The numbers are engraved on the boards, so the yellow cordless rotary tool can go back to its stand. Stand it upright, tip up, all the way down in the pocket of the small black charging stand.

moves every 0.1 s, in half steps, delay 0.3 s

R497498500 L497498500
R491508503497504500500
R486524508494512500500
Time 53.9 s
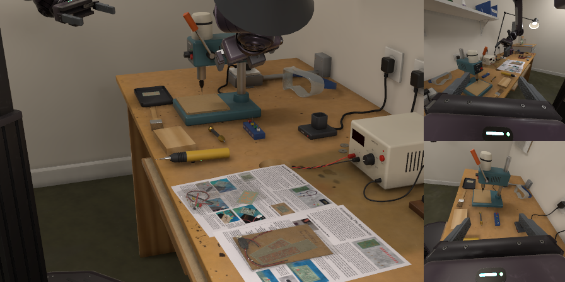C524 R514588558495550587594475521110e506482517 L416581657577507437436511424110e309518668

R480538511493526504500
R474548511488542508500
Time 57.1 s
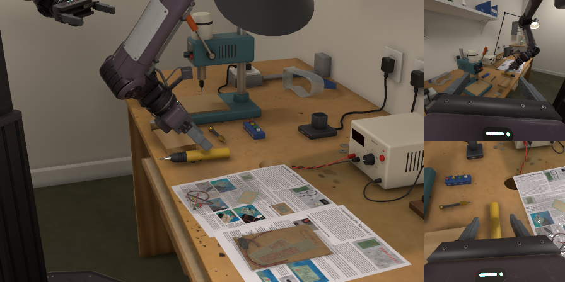C524 R490639557564575518527500404069e487533511 L416581657577507437436511424110e309518668

R499522499
R499516499
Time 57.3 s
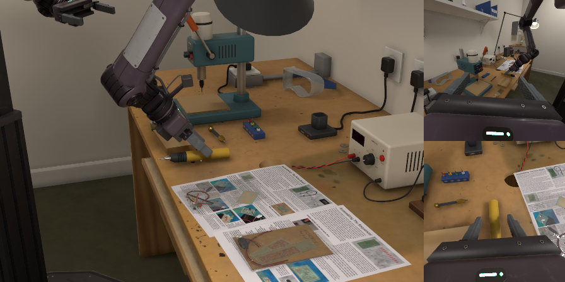C524 R491644557564574518528500404050e485536511 L416581657577507437436511424110e309518668

R499508499
hold
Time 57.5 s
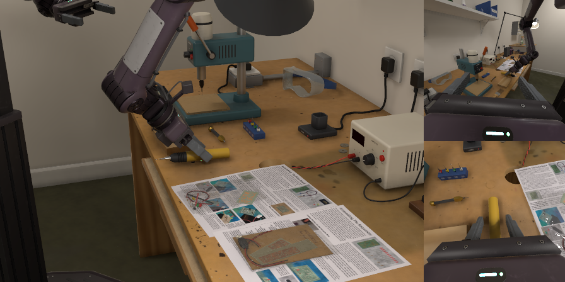C524 R491647557564575518527500404050e484537512 L416581657577507437436511424110e309518668

hold
R499498499500500500460
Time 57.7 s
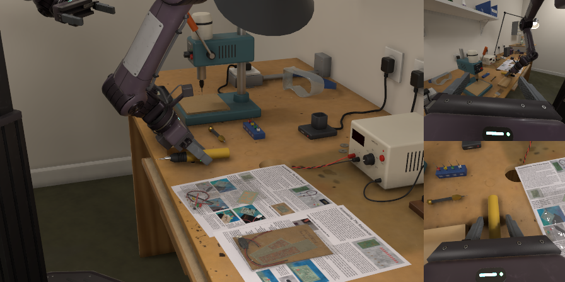C524 R491647557564575518527500404050e484538512 L416581657577507437436511423110e309518668

R499498499500500500460
R499500499500500500460
hold
R499498499500500500460
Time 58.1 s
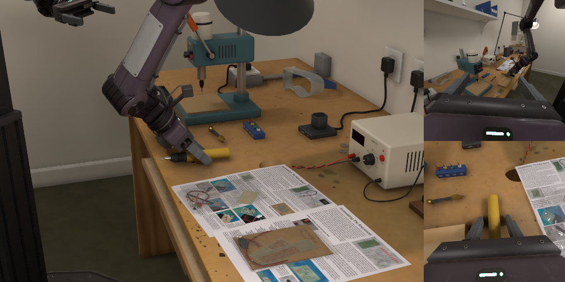C524 R491647557564575518527500404050e484538512 L416581657577507437436511423110e309518668

R499498499500500500471
hold
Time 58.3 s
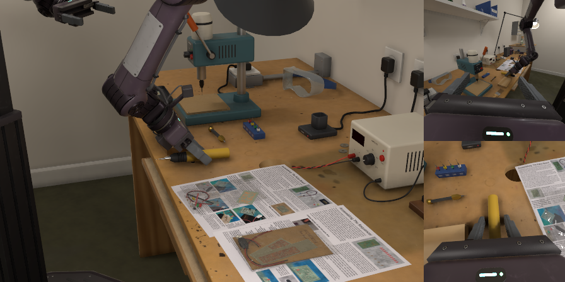C524 R491647557564575518527500404029e484538512 L416581657577507437436511423110e309518668

hold
hold
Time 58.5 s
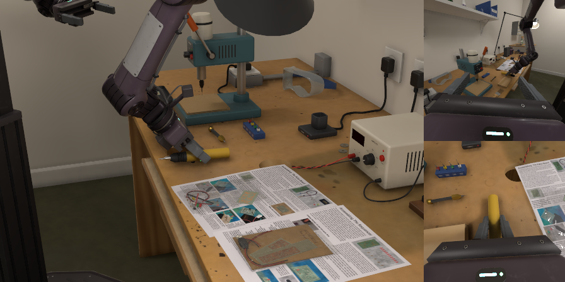C524 R491647557564575518527500404024e484538512 L416581657577507437436511424110e309518668

hold
R500480500504502502500
R504460502508508503500
R517444506520520506500
R527434513532532508500
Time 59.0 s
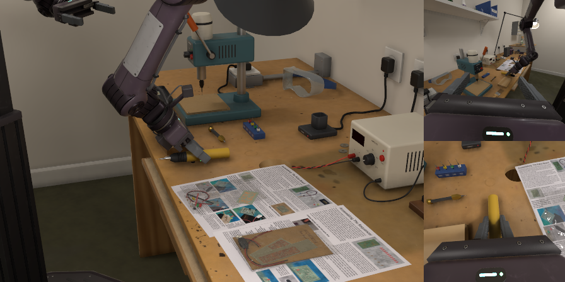C524 R491647557564575518527500404024e485537511 L416581657577507437436511424110e309518668

R532440516541538511500
R536452521542540512500
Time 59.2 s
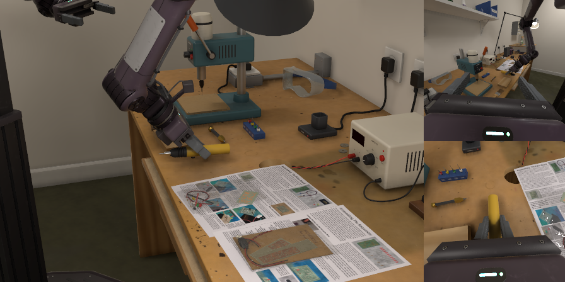C524 R491642557563575519523505403024e488532510 L416581657577507437436511424110e309518668

R541460522542540512500
R545464524541540514500
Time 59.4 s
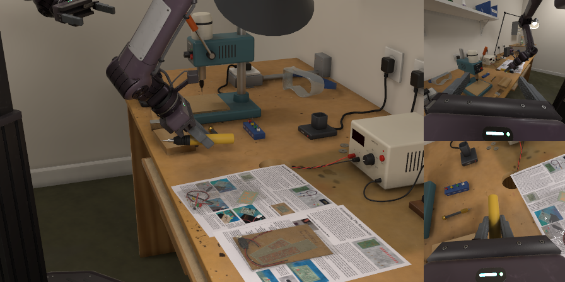C524 R495634559563575521509520402024e491527509 L416581657577507437436511424110e309518668

R545470524542538515500
R546474525543538517500
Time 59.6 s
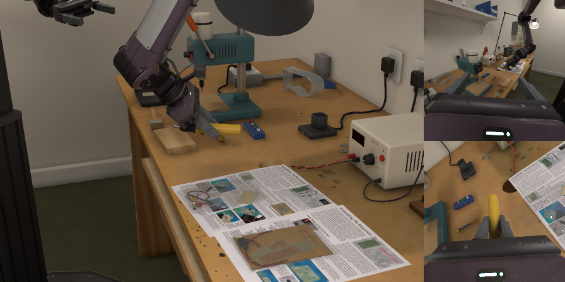C524 R499629562563574523492535407024e494522509 L416581657577507437436511423110e309518668

R547476527542540518500
R549478528542540518500
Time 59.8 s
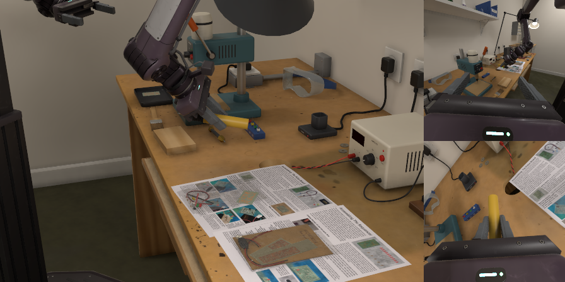C524 R506625565563573526473552419024e497517509 L416581657577507437436511424110e309518668

R550480527542540518500
R549482525541538519500
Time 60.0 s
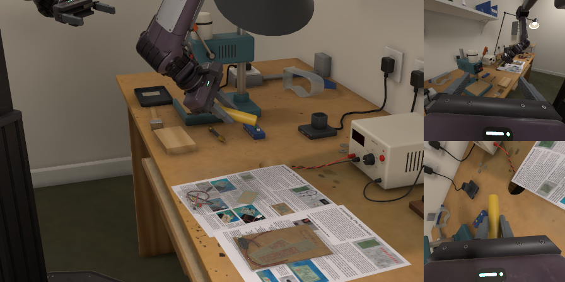C524 R512623568562573528458562434024e499512510 L416581657577507437436511424110e309518668

R550482527541538519500
R550484527542540521500
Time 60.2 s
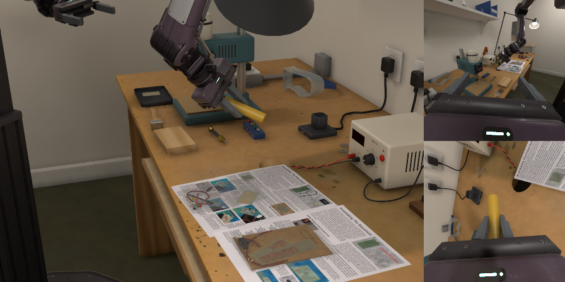C524 R516621570562573530448567447024e501508511 L416581657577507437436511423110e309518668

R549486528541540522500
R550486529541538522500
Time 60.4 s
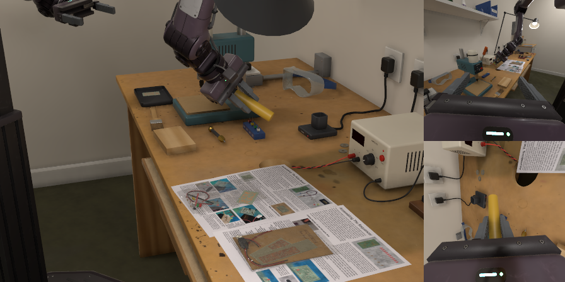C524 R523619574561572533434569471024e503505512 L416581657577507437436511423110e309518668

R550486527541538522500
R550488527540538525500
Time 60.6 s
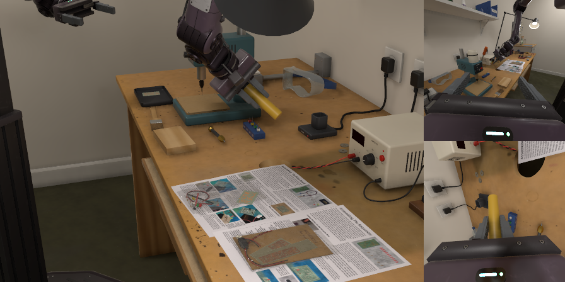C524 R528618577561572535427567488024e504503513 L416581657577507437436511424110e309518668

R552490528540538525500
R550490527540538525500
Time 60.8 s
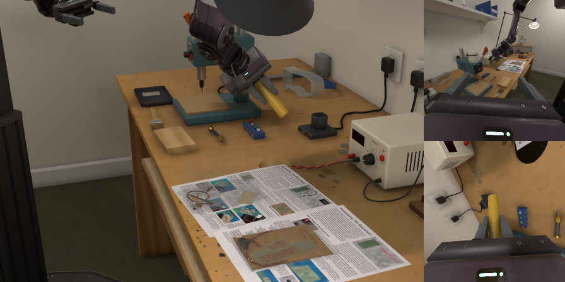C524 R534617580560571537421561509024e504501514 L416581657577507437436511423110e309518668

R549490528539538526500
R550492529536536526500
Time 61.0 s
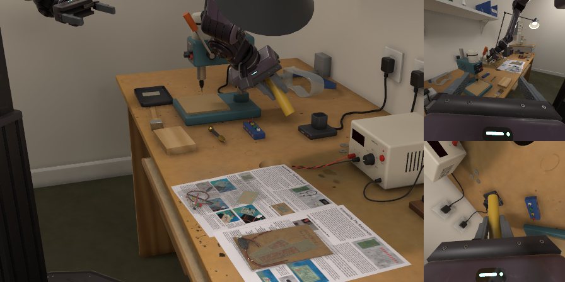C524 R540616583559571539419551530024e504501514 L416581657577507437436511423110e309518668

R553496530536536526500
R556498530535534525500
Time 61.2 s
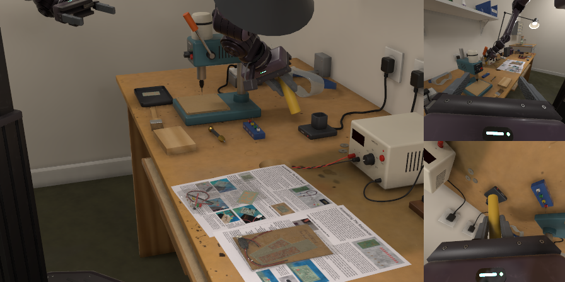C524 R546616586558570542420537548024e504502515 L416581657577507437436511424110e309518668

R553502530526524519500
R547508527515514510500e495546515
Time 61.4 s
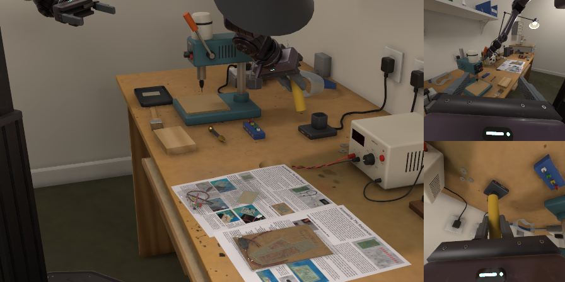C524 R552615590556570543425521563024e504505515 L416581657577507437436511423110e309518668

R534514518507508504500e495542515
R520514512
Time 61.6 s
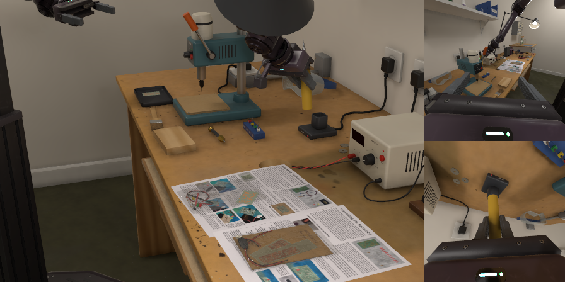C524 R559616593556570545432506574024e503509515 L416581657577507437436511423110e309518668

R506508503 L496498498
hold
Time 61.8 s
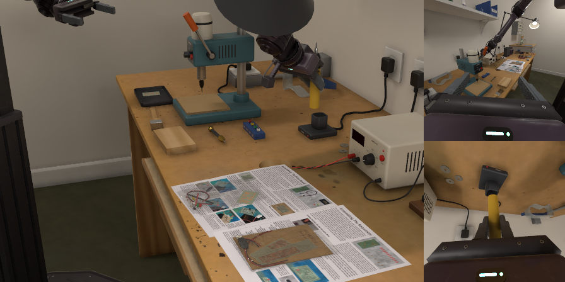C524 R564617596555569546436500577024e503514517 L416581657577507437436511423110e309518668

R496498498
hold
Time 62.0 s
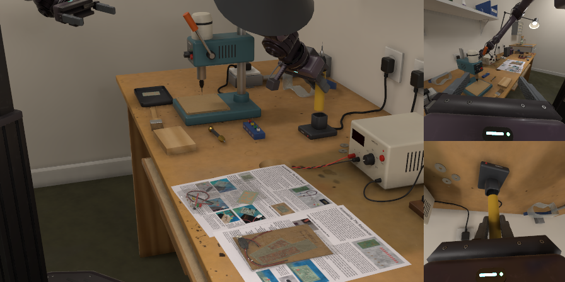C524 R566619597555569546436500577024e502516517 L416581657577507437436510423110e309518668

R497498500
R497500500
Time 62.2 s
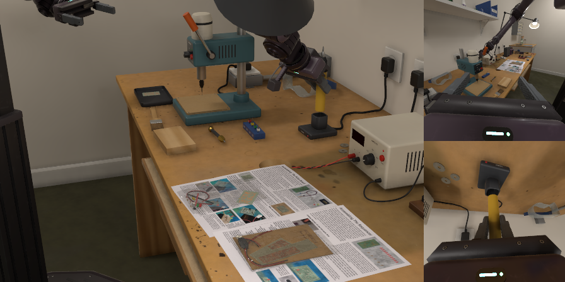C524 R566619597555569546436500577024e502516517 L416581657577507437436511423110e309518668

R497504500497500500500
R496508498
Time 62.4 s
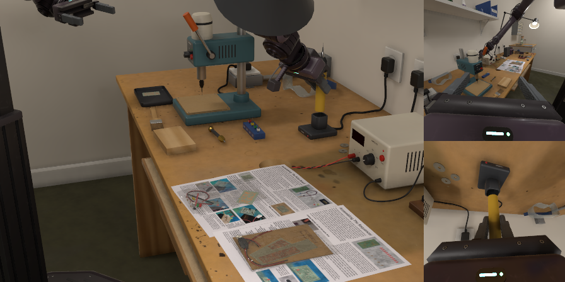C524 R566620597555569546436500577024e502516517 L416581657577507437436511423110e309518668

R499508499
R499508499
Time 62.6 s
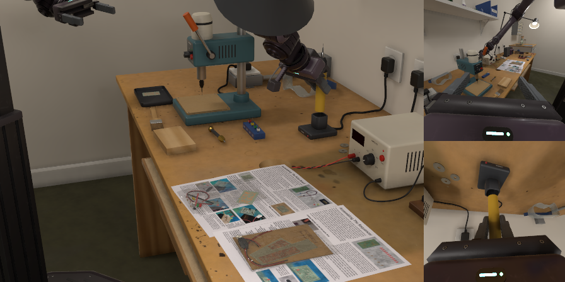C524 R566620597555570546436500577024e502517518 L416581657577507437436511424110e309518668

R497506500
R496508498
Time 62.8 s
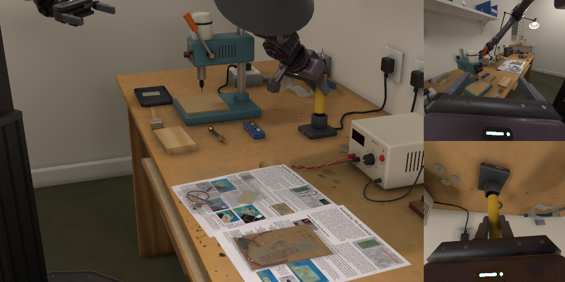C524 R565622597555570545436501577024e501518518 L416581657577507437436511424110e309518668

R497508497
R497508500
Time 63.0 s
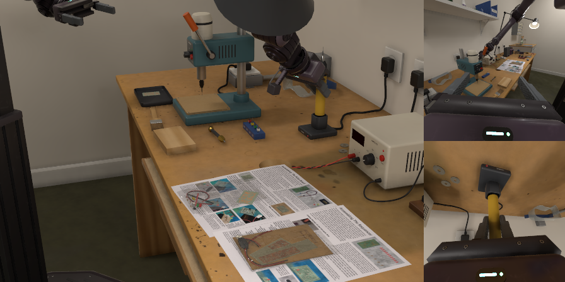C524 R566623597555570545436501577024e501520518 L416581657577507437436511424110e309518668

R497506500
R499508499
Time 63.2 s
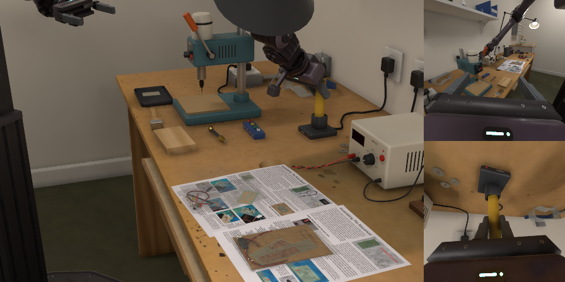C524 R565624597555570545436501577024e501521519 L416581657577507437436511424110e309518668

R499508499
R496508498
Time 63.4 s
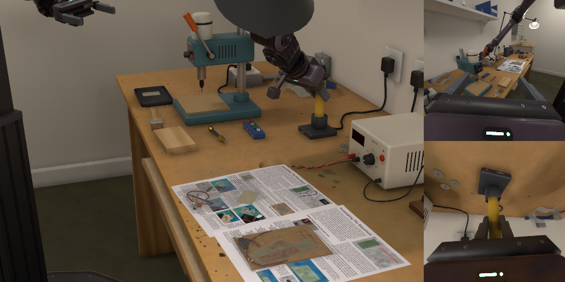C524 R565625597555570545436501577024e500522519 L416581657577507437436511424110e309518668

R497506500
R497506500
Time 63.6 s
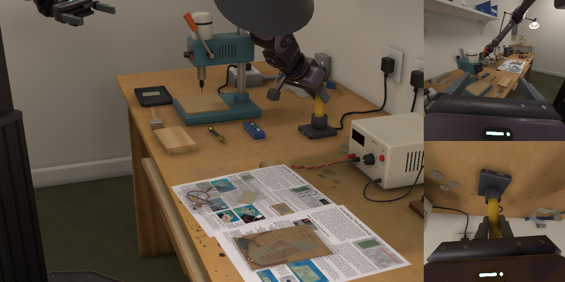C524 R566627597555570545436501577024e500523519 L416581657577507437436511424110e309518668

R496508498
R496510498
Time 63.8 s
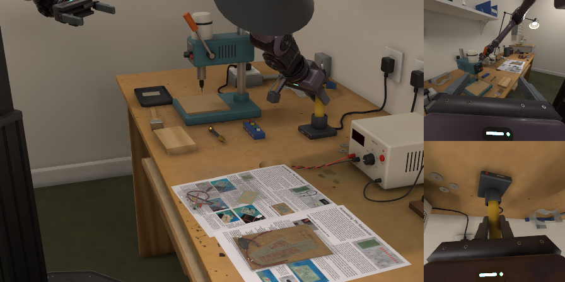C524 R566628597555570545436501577024e499524520 L416581657577507437436511424110e309518668

R499508499
R499504499
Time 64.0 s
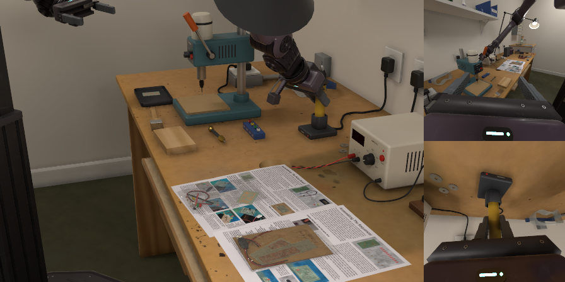C524 R566629597555570545436501577024e499525520 L416581657577507437436511424110e309518668

R496502498
hold
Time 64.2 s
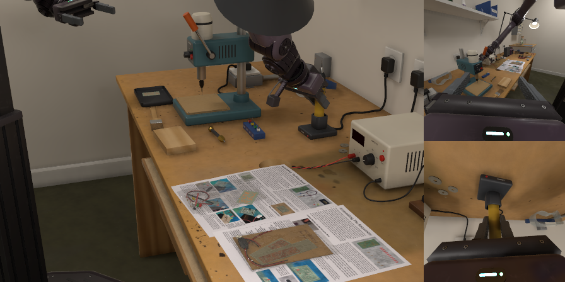C524 R566630597555570545436501577024e499526521 L416581657577507437436511423110e309518668

hold
R499498499500500500500
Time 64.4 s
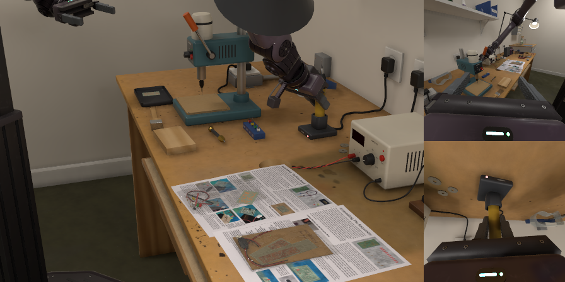C524 R566630597555570545436501577024e499527521 L416581657577507437436511424110e309518668

hold
hold
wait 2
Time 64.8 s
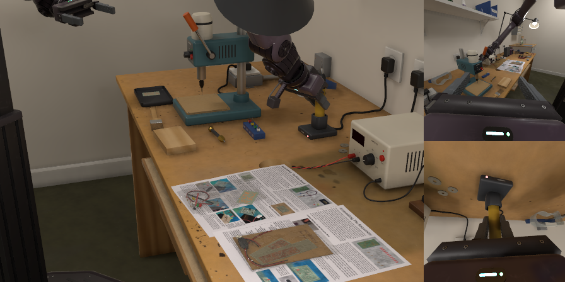C524 R566630597555570545436501577024e499527521 L416581657577507437436511424110e309518668

hold
hold
hold
R497498500500500500526
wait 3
R499496499
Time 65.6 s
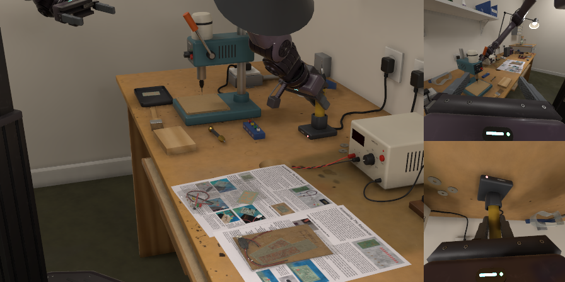C524 R566630597555570545436501577025e499527521 L416581657577507437436511424110e309518668

hold
R494494497
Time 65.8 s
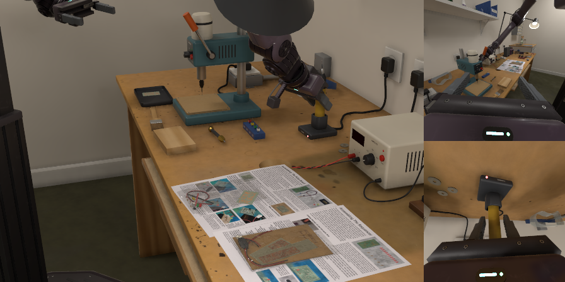C524 R566630597555570545436501577050e499527521 L416581657577507437436511424110e309518668

R485488490
R476476481
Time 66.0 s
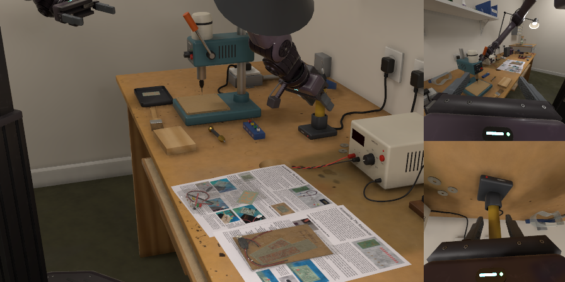C524 R566630597555570545436501577050e499526521 L416581657577507437436511424110e309518668

R468458472
R463448467
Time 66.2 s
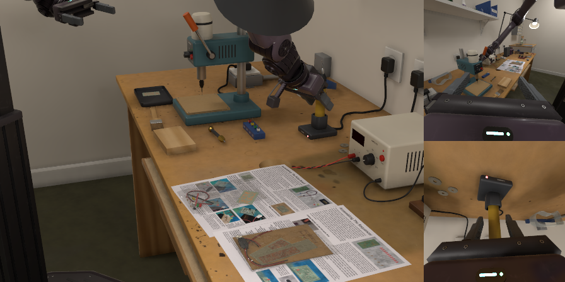C524 R564629596555570545436501577050e499525519 L416581657577507437436510424110e309518668

R460444467
R460446469
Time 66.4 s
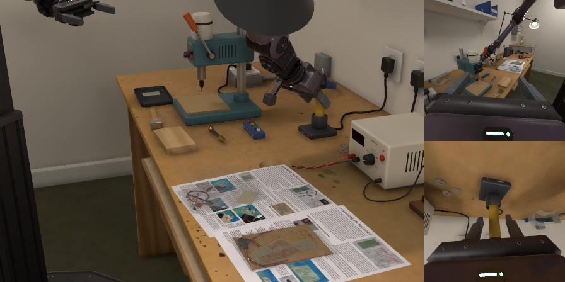C524 R561625593555570545436501577050e500519516 L416581657577507437436511424110e309518668

R468456475
R476468481
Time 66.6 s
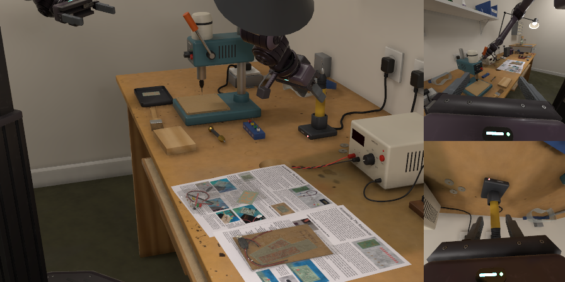C524 R556618589555570545436501577050e503509514 L416581656577507437436511424110e309518668

R486482491
hold
